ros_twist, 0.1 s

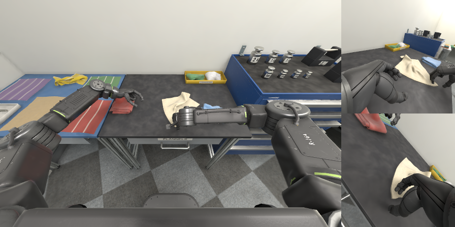R 486 -32 816, -4 -1 -100, 97 24 -4, 35, tips 13 15 104, 19 63 105, 6 63 105, -8 34 55, -18 33 51. L 583 177 901, -38 -67 -64, -87 50 0, 37, tips 13 -15 104, 20 -64 106, 5 -64 105, -8 -34 55, -18 -33 50. Base. Head 0 50. Camera 131 1 1347, 64 0 -77, 0 -100 0

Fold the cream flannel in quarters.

right_twist: {linear: {x: -0.067, y: -0.004, z: -0.001}, angular: {x: 0.00, y: -0.01, z: 0.03}}
right_gripper: {position: 0.035}
right_thumb: {thumb_x: 0.000, thumb_y: 0.000, thumb_z: 0.000}
right_index: {index_x: 0.000, index_y: 0.000, index_z: 0.000}
right_middle: {middle_x: -0.011, middle_y: -0.004, middle_z: -0.013}
right_ring: {ring_x: 0.000, ring_y: 0.000, ring_z: 0.000}
right_little: {little_x: 0.000, little_y: 0.000, little_z: 0.000}
left_twist: {linear: {x: 0.000, y: 0.000, z: 0.000}, angular: {x: 0.00, y: 0.00, z: 0.00}}
left_gripper: {position: 0.037}
left_thumb: {thumb_x: 0.000, thumb_y: 0.000, thumb_z: 0.000}
left_index: {index_x: 0.000, index_y: 0.000, index_z: 0.000}
left_middle: {middle_x: 0.000, middle_y: 0.000, middle_z: 0.000}
left_ring: {ring_x: 0.000, ring_y: 0.000, ring_z: 0.000}
left_little: {little_x: 0.000, little_y: 0.000, little_z: 0.000}
cmd_vel: {linear: {x: 0.000, y: 0.000}, angular: {z: 0.00}}
head: {pan: 0.00, tilt: 0.00}
